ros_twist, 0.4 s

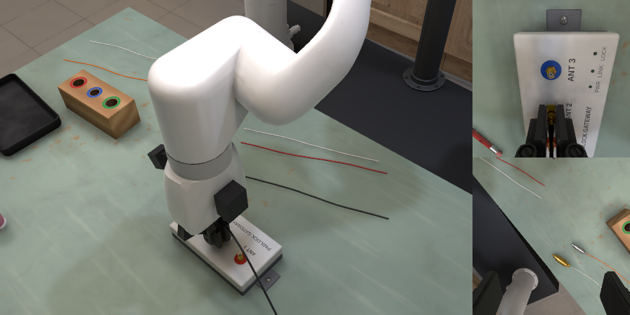R 369 -167 290, -3 17 -99, 84 -53 -12, 89. L 545 90 61, 0 0 -100, -100 -7 0, 8. Camera 751 449 653, -39 -55 -74, -75 65 -9

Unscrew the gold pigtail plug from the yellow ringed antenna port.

right_twist: {linear: {x: 0.000, y: 0.000, z: 0.000}, angular: {x: 0.00, y: 0.00, z: 0.00}}
right_gripper: {position: 0.089}
left_twist: {linear: {x: -0.002, y: 0.000, z: -0.001}, angular: {x: 0.00, y: 0.01, z: 0.25}}
left_gripper: {position: 0.000}
